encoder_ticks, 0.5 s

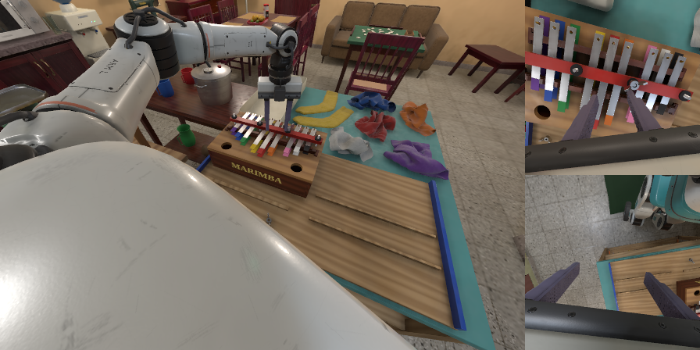R joints 5 136 27 104 -36 103 -150, 303 -319 496, 0 0 -100, 0 100 0, 128. L joints 99 47 -106 69 -81 83 61, 562 372 188, 1 0 -100, 65 -76 1, 56. Torso joints 379. Base. Head 42 52. Camera 126 50 582, 46 41 -78, 67 -74 0
2109,3593,2356,3226,1637,3217,336,128,3179,2587,842,2831,1128,2997,2742,56,379,0,0,2048,2525,2635

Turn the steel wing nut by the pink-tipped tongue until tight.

2109,3593,2355,3227,1636,3216,336,128,3144,2468,857,2610,1147,3016,2677,56,379,0,0,2048,2524,2635
